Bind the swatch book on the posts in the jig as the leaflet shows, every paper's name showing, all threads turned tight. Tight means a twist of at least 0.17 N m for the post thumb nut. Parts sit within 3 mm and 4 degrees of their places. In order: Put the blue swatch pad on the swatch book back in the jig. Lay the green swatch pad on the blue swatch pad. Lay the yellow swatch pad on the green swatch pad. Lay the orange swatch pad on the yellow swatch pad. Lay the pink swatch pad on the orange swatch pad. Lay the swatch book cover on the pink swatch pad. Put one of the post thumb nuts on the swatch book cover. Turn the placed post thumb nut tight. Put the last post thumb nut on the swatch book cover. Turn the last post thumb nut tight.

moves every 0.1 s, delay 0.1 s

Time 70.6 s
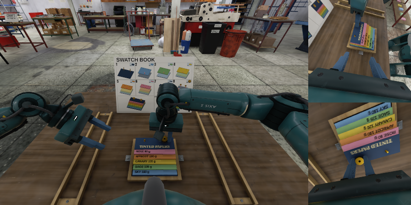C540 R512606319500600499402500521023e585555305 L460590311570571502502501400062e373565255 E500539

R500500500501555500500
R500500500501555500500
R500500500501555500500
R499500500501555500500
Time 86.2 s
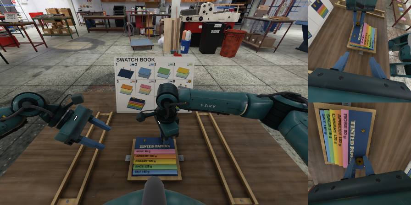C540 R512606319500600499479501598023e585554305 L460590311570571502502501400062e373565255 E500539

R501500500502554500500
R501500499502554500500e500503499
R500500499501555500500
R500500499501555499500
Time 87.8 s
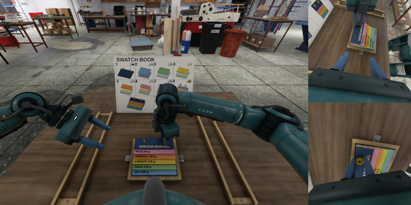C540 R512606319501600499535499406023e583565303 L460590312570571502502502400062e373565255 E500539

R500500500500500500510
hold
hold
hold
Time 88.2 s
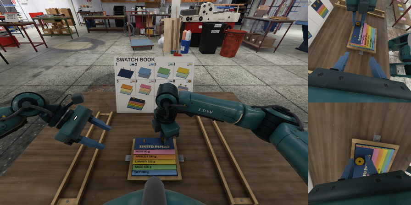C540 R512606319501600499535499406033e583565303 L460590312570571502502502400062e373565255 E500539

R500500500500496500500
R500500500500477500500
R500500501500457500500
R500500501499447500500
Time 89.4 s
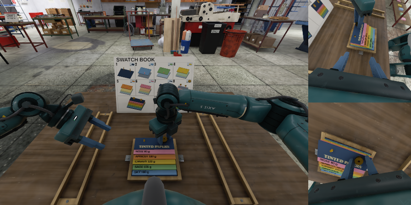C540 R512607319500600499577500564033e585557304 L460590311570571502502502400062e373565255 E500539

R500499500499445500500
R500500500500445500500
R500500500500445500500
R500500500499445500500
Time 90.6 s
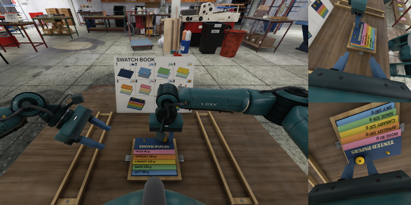C540 R512606319500600500400500495033e585550305 L460590311570571502502502400062e373565255 E500539

R501500500499445500500
R500500500499445500500
R500500501499449500500
R500500501500468500500
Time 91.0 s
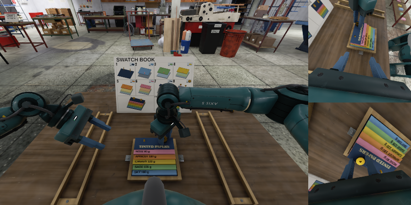C540 R512606319500600499436499423033e585549305 L460590311570571502502502400062e373565255 E500539

hold
hold
R500500500500500500479
hold
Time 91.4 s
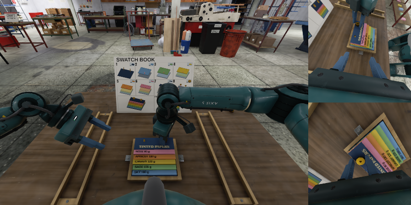C540 R512606319500600500452500413033e585548305 L460590311570571502502502400062e373565255 E500539

hold
hold
R500500500500504499500
R500500500500523500500
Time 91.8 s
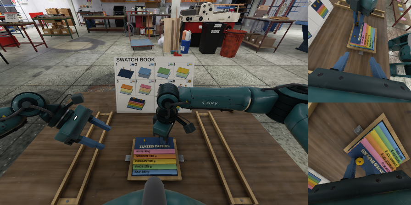C540 R512606319500600499451499413023e585549305 L460590312570571502502502400062e373565255 E500539

R500500500501544500500
R500500501501553500500
R500500501501555500500
R500500501502555500500
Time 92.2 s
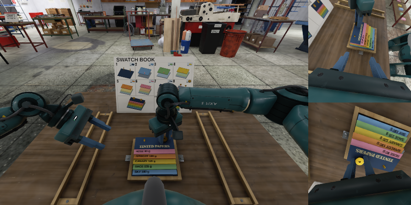C540 R512606319500600499408499460023e585550305 L460590311570571502502502400062e373565255 E500539

R501500501502555500500
R501500501501555499500
R501500501501555499500
R501500501501555500500
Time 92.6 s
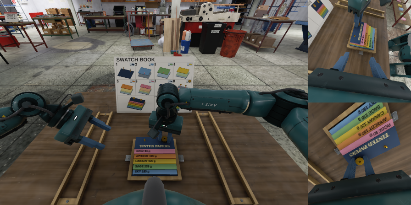C540 R512606319500600499409500541023e585552305 L460590312570571502502502400062e373565255 E500539

R501500501501555500500
R501500501501555500500
R501500500501555500500
R501500500501555499500e499501500
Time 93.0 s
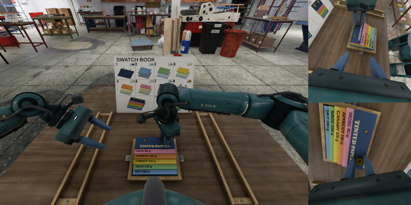C540 R512606319500600499469501595023e585554305 L460590311570571502502502400062e373565255 E500539

R501500500501555499500
R501500500502554500500
R501500499502554500500
R501500499501555499500
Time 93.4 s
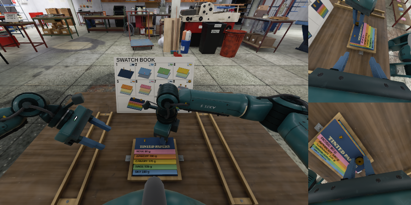C540 R512607319500600499550501587023e585556304 L460590311570571502502501400062e373565255 E500539

R500500499501555499500
R500500499501555500500
R500500498501554500500
R500500499501554500500
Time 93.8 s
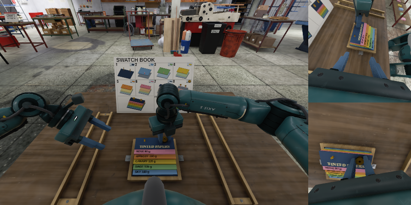C540 R512607319500600500598500522023e585559304 L460590311570571502502501400062e373565255 E500539

R500500499501555500500
R499500499500555500500
R499500499500555500500
R499500500501555500500e498503500
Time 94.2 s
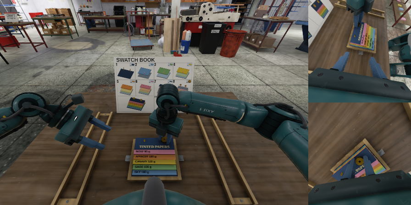C540 R512607319500600499582500442023e584563303 L460590311570571502502501400062e373565255 E500539

R499500500501551500500
R499500500500531500500
R500500500500511500500
hold
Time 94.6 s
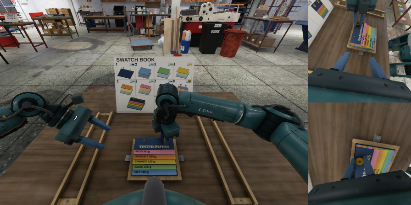C540 R512607319501600499535499406023e583564303 L460590311570571502502502400062e373565255 E500539

hold
R500500500500500500510
hold
hold
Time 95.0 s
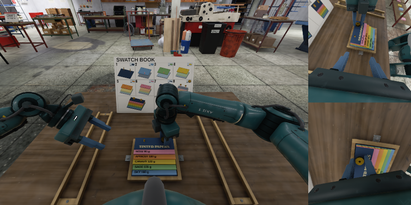C540 R512607319501600499535499406033e583564303 L460590311570571502502502400062e373565255 E500539

hold
R500500500500496500500
R500500500500477500500
R500500500500456500500
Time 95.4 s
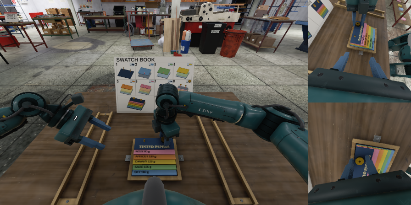C540 R512607319501600499541499409033e583564303 L460590311570571502502502400062e373565255 E500539

R500500501499447500500
R500500500499446500500
R500500500499446500500
R500500500499446500500
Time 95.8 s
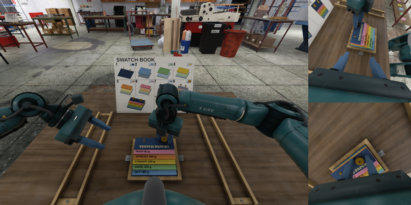C540 R512607319500600499594499465033e584561304 L460590311570571502502501400062e373565255 E500539

R500500500499446500500
R501500500500446500500
R500500500500446500500
R500500500499446500500
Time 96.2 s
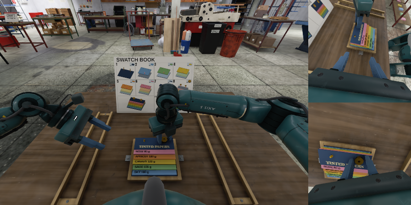C540 R512607319500600500589500545033e585558304 L460590311570571502502502400062e373565255 E500539

R500500500499446500500
R500500500499446500500
R500500500499445500500
R500500500499445500500
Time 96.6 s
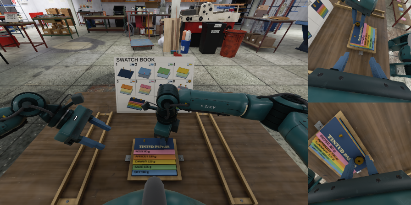C540 R512607319500600499527501596033e585555305 L460590311570571502502502400062e373565255 E500539

R500500500500446500500
R500500500500446500500
R500500500499446500500
R500500500499446499500
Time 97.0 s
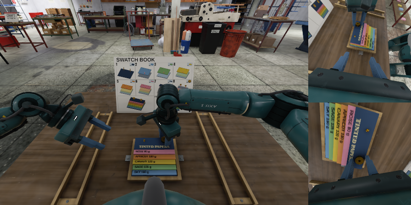C540 R512607319500600500447500585033e585553305 L460590311570571502502502400062e373565255 E500539

R501500500499446499500
R500500500499446500500
R500499501499446500500
R500500501499445500500
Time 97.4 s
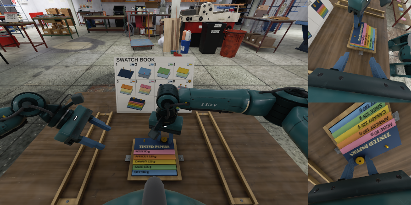C540 R512607319500600499402500519033e585551305 L460590311570571502502502400062e373565255 E500539

R500500500499446500500
R500500499499450500500
R500500500500469500500
R500500500500489500500
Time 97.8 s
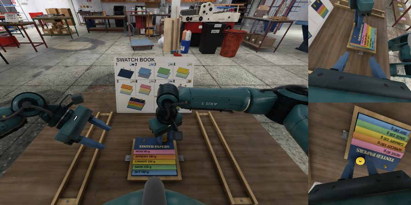C540 R512607319500600499415500447033e585549305 L460590311570571502502502400062e373565255 E500539

R500500500500498500500
R500500500500500500479
hold
hold
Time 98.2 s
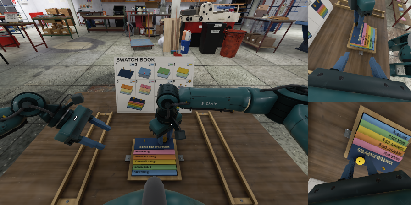C540 R512607319500600499418500443028e585549305 L460590311570571502502502400062e373565255 E500539

hold
R500500501500504500500
R500500501501523500500
R500500501501543500500
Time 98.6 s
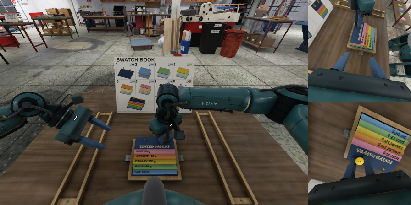C540 R512607319500600499414500449023e585549305 L460590312570571502502502400062e373565255 E500539

R500500500501553500500
R500500500501555500500
R500500500501554500500
R500500500501554500500
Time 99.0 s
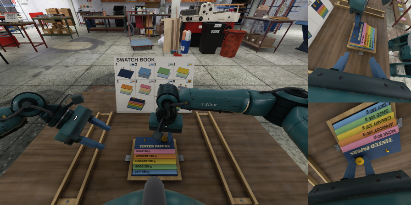C540 R512607319500600499403500525023e585551305 L460590311570571502502501400062e373565255 E500539

R500500500501554500500
R500500500501554500500
R500500500501554500500
R500500500501554500500
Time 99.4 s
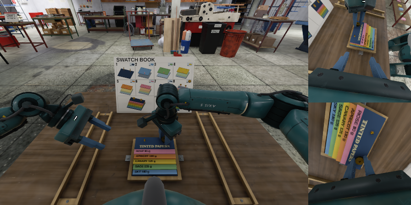C540 R512607319500600499453501588023e585553305 L460590311570571502502501400062e373565255 E500539

R500500500502555500500
R500500500502555500500
R500500500502554500500
R500500500502554500500
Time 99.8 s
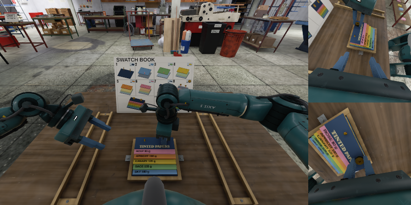C540 R512607319500600499533501595023e585556304 L460590311570571502502501400062e373565255 E500539

R500500500502555500500e501503499
R500500500501554500500
R500500500501555500500
R500500500501555499500
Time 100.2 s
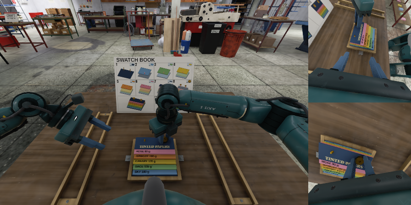C540 R512607319500600499592501540023e585558304 L460590311570571502502502400062e373565255 E500539

R500500500501554499500
R499500500501554500500
R499499500501555500500
R499499500501555500500
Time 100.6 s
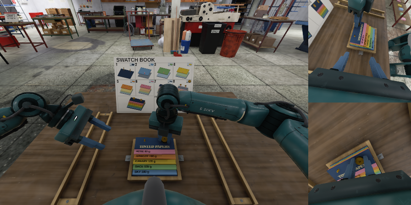C540 R512607319500600499592500460023e584561303 L460590311570571502502501400062e373565255 E500539

R500500500501555500500
R500500500501552500500e499504499
R499499500501534500500
R499499500501515500500
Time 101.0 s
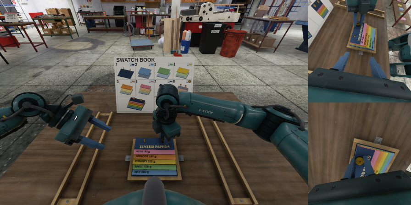C540 R512607319501600499539499408023e583564303 L460590311570571502502502400062e373565255 E500539

R499499500501506500500
R499499500500505501500
R499499501500505501500
R499499501501504501500
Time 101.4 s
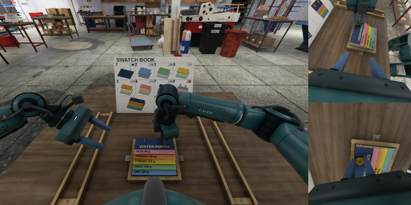C540 R512607319500600499530499405023e583565303 L460590311570571502502501400062e373565255 E500539

R499499501501503500500
hold
hold
R499499500500501501515
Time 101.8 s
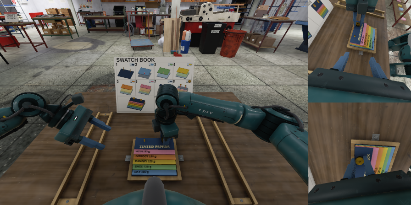C540 R512607319501600499527499404023e583565303 L460590311570571502502502400062e373565255 E500539

hold
R500500500500500500500
hold
R500498500500499500500
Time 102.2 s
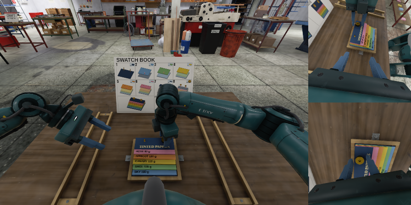C540 R512607319500600499527499404038e583565303 L460590312570571502502502400062e373565255 E500539

R500488500500492500500
R500479500500483500500e500479506
R500485500500469500500e502475506
R501495500500457500500
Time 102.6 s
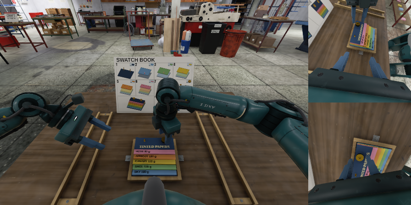C540 R512601319500600500545500411038e583561304 L460590311570571502502501400062e373565255 E500539

R501500500499451500500
R500500501499450499500
R500500500499450499500
R500500500499450500500
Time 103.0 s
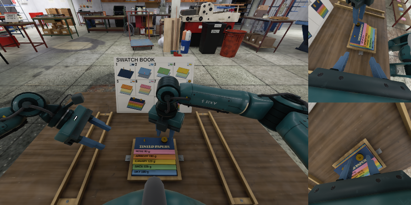C540 R512601319501600499593499464038e584556305 L460590311570571502502502400062e373565255 E500539

R500500500499450500500
R500500500500450500500
R500500500500450500500
R501500500499451500500
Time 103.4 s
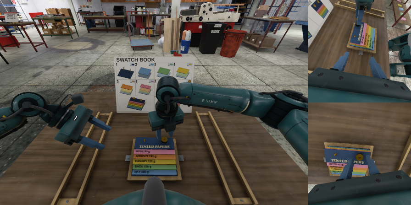C540 R512601319500600500592500538038e584554305 L460590311570571502502502400062e373565255 E500539

R500500500499450500500
R500500500499453500500
R500500500499471500500
hold
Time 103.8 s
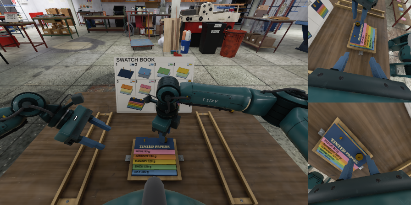C540 R512601319500600499546500589038e585552305 L460590311570571502502502400062e373565255 E500539

hold
hold
R500494500
R503489501501501500509
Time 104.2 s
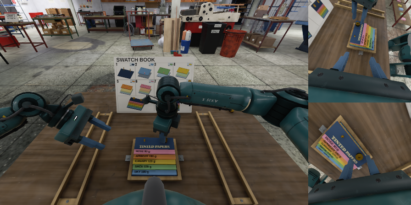C540 R512600319500600499543501590038e585552305 L460590311570571502502502400062e373565255 E500539

R512485505502503501500
R522484511504506503500
R534490518506510505500
R542498523508513506500
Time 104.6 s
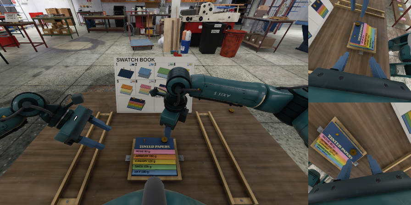C540 R519594322497600504549498587047e590549303 L460590311570571502502502400062e373565255 E500539

R546502525508514506500
R546502525509514505500
R546502525509514505500
R546503524509514506500
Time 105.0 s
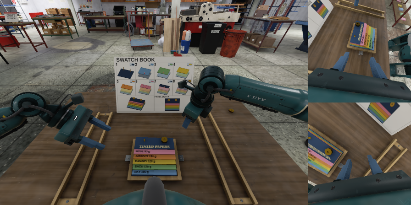C540 R539595333491598518567492574047e608550292 L460590311570571502502502400062e373565255 E500539

R547503525509514506500
R546504525509514506500
R546504525509514506500
R546505524508514506500
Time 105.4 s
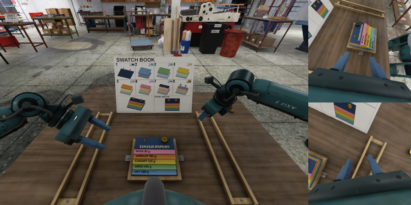C540 R560596344488593534582490556047e621551278 L460590312570571502502501400062e373565255 E500539

R547506524508514505500
R547506525509514505500
R546507525509514506500
R547508524509514506500
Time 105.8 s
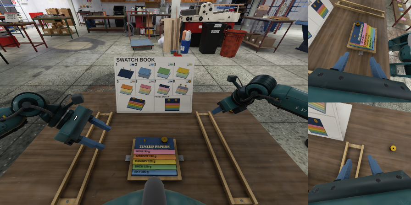C540 R581599355489587548593492536047e627552267 L460590311570571502502502400062e373565255 E500539

R547508524509514505500e506498487
R546508524509514505500
R543509524509513505500
R539512522508511505500
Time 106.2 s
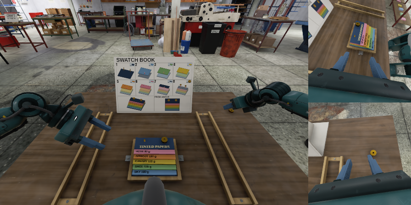C540 R602602365494579561599497514047e629552262 L460590312570571502502502400062e373565255 E500539

R527516519505508503500
R514519515503504502500
R504516509501502501500
R501510505
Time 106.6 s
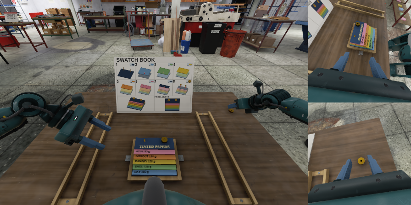C540 R612609373497574567600501504047e628555264 L460590312570571502502501400062e373565255 E500539

R499505502
R499502501
hold
R500500500
hold
